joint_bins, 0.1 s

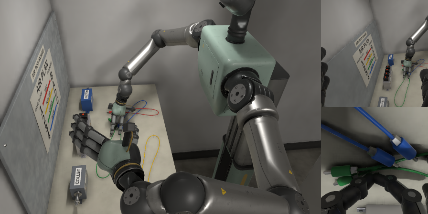R joints 49 57 -82 97 -44 -31 14, 521 -299 902, 33 5 -94, -17 99 -1, 0, tips 0 -8 144, 23 78 145, 0 4 146, -23 78 145. L joints 28 79 2 93 -59 62 130, 510 359 1484, 28 -96 -10, -91 -23 -34, 126, tips 0 76 145, 23 -74 147, 0 -74 147, -23 -74 147. Torso joints 936. Base. Camera 472 839 1939, -15 -76 -63, -99 15 5

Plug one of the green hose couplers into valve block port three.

129 128 129 128 127 128 129 0 128 128 128 128 128 128 128 128 128 128 128 128 128 128 128 128 128 128 128 255 128 128 128 128 128 128 128 128 128 128 128 128 128 128 128 128
